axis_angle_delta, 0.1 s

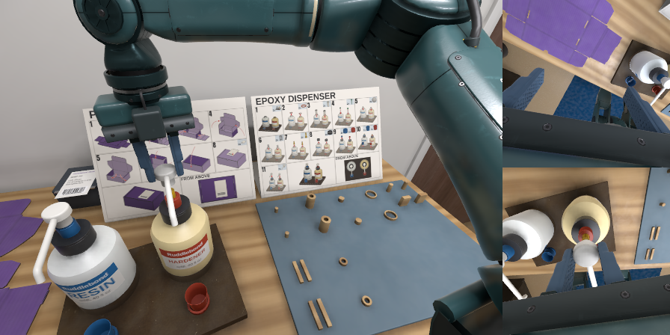R 429 10 270, -1 0 -100, 6 -100 0, 32. L 412 442 423, 0 0 -100, 16 -99 0, 110. Base. Head -19 36. Camera 112 -28 487, 76 -26 -59, -32 -95 0

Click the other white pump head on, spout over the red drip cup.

right position: 0.1 0.0 -0.3; gripper: 2.2
left position: 0.0 0.0 0.0
head: 0.1 0.0
